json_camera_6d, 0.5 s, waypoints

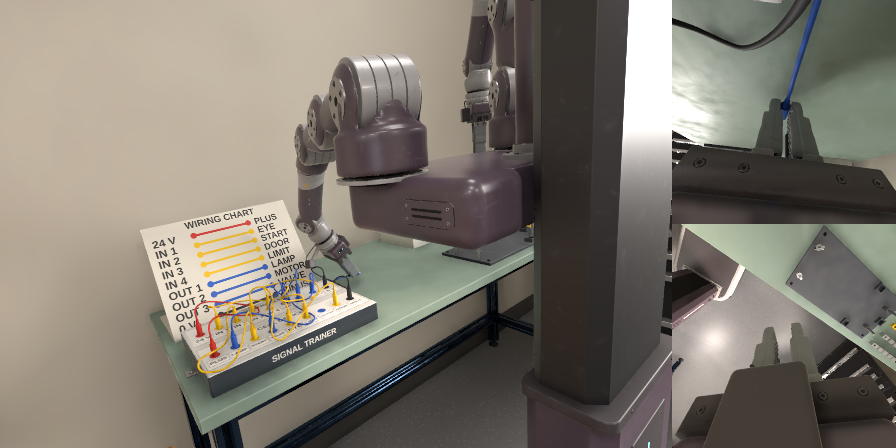R 409 -215 1020, 12 97 22, 17 -24 96, 18. L 49 145 1103, 56 71 44, -50 -13 85, 11. Base. Camera 1240, -12 -97 -22
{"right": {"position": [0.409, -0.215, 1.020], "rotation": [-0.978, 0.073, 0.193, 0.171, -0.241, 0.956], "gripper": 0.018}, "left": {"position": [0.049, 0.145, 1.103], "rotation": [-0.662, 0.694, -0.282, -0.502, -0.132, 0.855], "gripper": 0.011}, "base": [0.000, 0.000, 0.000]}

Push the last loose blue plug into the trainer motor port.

{"right": {"position": [0.409, -0.215, 1.020], "rotation": [-0.978, 0.073, 0.193, 0.171, -0.241, 0.955], "gripper": 0.018}, "left": {"position": [-0.012, 0.088, 1.058], "rotation": [-0.548, 0.700, -0.458, -0.641, 0.001, 0.768], "gripper": 0.000}, "base": [0.000, 0.000, 0.000]}
